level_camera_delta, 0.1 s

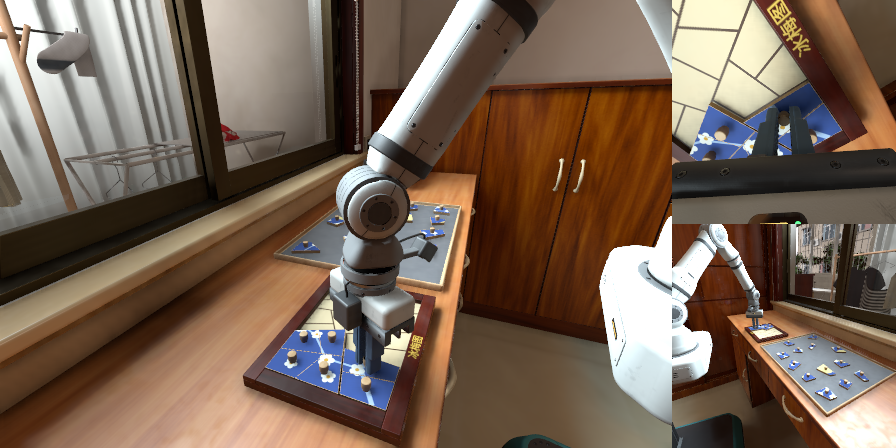R 33 333 336, -1 100 0, 56 0 -83, 11. Camera 369, -1 37 93, 100 3 0

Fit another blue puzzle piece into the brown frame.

R500500500500500500515
